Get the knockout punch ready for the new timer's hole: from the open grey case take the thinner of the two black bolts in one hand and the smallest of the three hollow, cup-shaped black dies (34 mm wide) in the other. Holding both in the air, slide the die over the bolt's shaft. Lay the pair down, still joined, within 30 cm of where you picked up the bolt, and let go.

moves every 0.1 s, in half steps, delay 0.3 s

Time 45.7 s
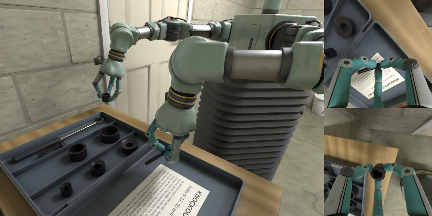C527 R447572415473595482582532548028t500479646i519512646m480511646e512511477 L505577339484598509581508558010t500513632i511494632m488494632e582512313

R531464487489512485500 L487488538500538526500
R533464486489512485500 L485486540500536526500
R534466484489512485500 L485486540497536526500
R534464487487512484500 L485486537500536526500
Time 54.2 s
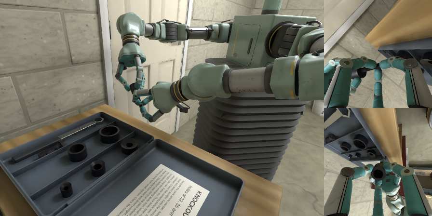C527 R479555390515577438599487507026t500480645i519511646m482511645e509516486 L484567381428552546524580446009t500513631i511494632m488494632e580513314

R509506495
R508506494
R508506494
R508506494
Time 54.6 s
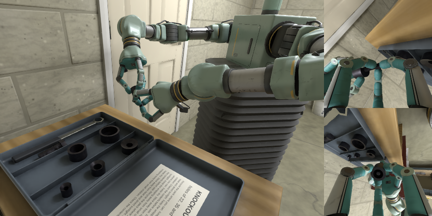C527 R480556389515577438599487507026t500480645i519511646m482511645e509517485 L484567381428552546524580446009t500513631i511494632m488494632e580513314

R508506494
R508506494
R507504498
hold
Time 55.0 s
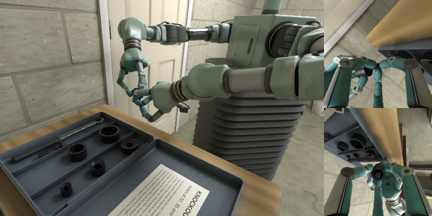C527 R481558387515577438599487507026t500480645i519511646m482511645e510518484 L484567381428552546524580446009t500513631i511494632m488494632e580513314

R503498503
hold
hold
hold
Rt500510496i483491491m516494493
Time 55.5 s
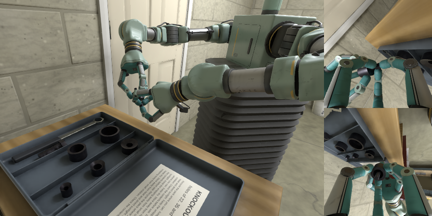C527 R481559386515577438599487507026t500480645i519511646m482511645e510519483 L484567381428552546524580446009t500513631i511494632m488494632e580513314

Rt500501500i499500500m501500500
Rt500499500i501501500m499501500
Rt500498500i502501500m498501500
Rt500496499i502501499m497501499
Rt500492500i505503500m494503500
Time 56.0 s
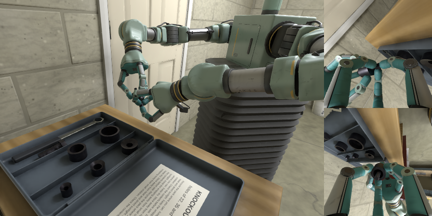C527 R481559386515577438599487507030t500479646i521512647m480512646e510519483 L484567381428552546524580446009t500513631i511494632m488494632e580513314

Rt500492500
Rt500495501m496502501
hold
Ri501500500
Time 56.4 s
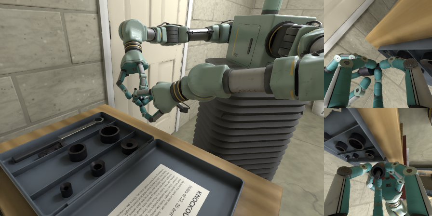C527 R481559386515577438599487507041t500471646i525515646m476515646e510519483 L484567381428552546524580446009t500513631i511494632m488494632e580513314

Rm499500500
hold
R504492508
R500480518t500499500
R496462533
R490446546
R487444562
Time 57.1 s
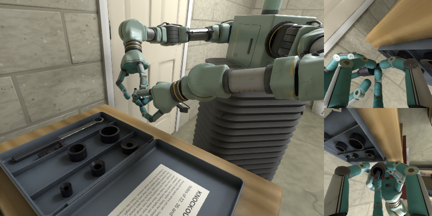C527 R481558387515577438599487507045t500469647i527515647m473515646e510519484 L484567381428552546524580446009t500513631i511494632m488494632e580513314

R483452580
R484466585 L504498498498498499500
R485476578 L508498491499494494500
R490484556 L511500480502488488500
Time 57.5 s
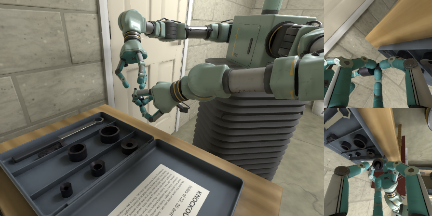C527 R479550397514577438599487507046t500469647i527515647m473515646e508514493 L484567381428552546524580446009t500513631i511494632m488494632e580513314

R496490530 L514502470503482484500
L518504463505476481500
L521504455506470477500
L522504448506468474500
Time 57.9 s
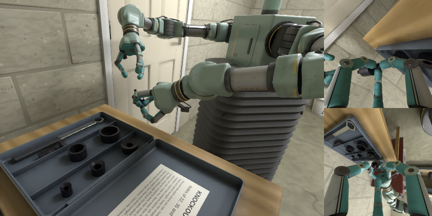C527 R476547408514577437599487507046t500469647i527515647m473515646e507512503 L486567378429556542532579448009t500513631i511494632m488494632e582512313

L522504448505468473500
L522506448505466473500
L523506447505466473500
L523506447506464474500
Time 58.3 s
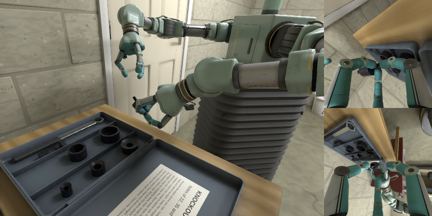C527 R477547408515577438599487507046t500469647i527515647m473515646e507512503 L489569369431566530552574458009t500513631i511494632m488494632e585510312

L523506447505464475500
L523506447502462478500
L522506445501460480500
L523506447500460482500
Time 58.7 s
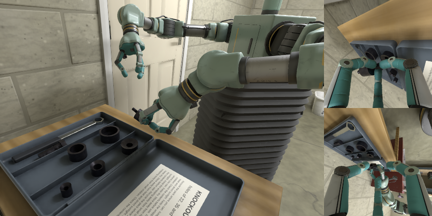C527 R476547408515577438599487507046t500469647i527515647m473515646e507512503 L493571358438576519571565474009t500513631i511494632m488494632e588508312

L522506448501460483500
L522504448500460482500t500488491i482511484m518509485e493490502
L521506447500460482500e489484504
L517514454499466479500e479486506
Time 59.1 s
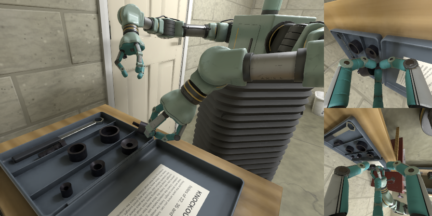C527 R476547408515577438599487507046t500469647i527515647m473515646e507512503 L497573348444583505583556494009t500513631i511494632m488494632e589508311

L514534465502474473500
L508546478504484470500
R502496504 L504552493504492470500
L500546500505498475500
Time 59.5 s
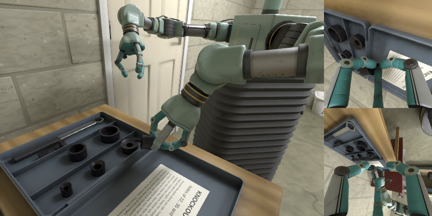C527 R477547408515577438599487507046t500469647i527515647m473515646e507512503 L500577339456590494589544512009t500513631i511494632m488494632e587506312

L500536503502500481500
L502522501502500488500
hold
hold
